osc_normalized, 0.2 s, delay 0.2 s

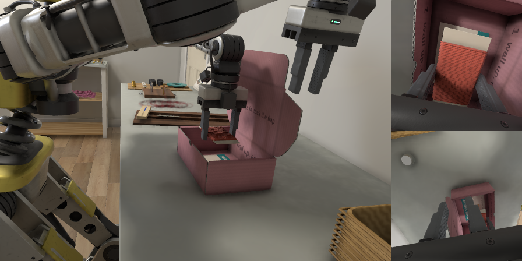R 496 -267 1035, -3 14 -99, -99 -13 1, 30. L 417 -50 873, 0 1 -100, 99 11 0, 63. Base. Camera 215 -724 1098, 20 93 -30, 98 -18 8

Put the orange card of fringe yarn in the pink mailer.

[0.000, 0.000, 0.000, 0.000, 0.000, 0.000, 0.46, 0.000, 0.001, -0.150, 0.000, 0.000, 0.000, -0.09, 0.000, 0.000, 0.000]
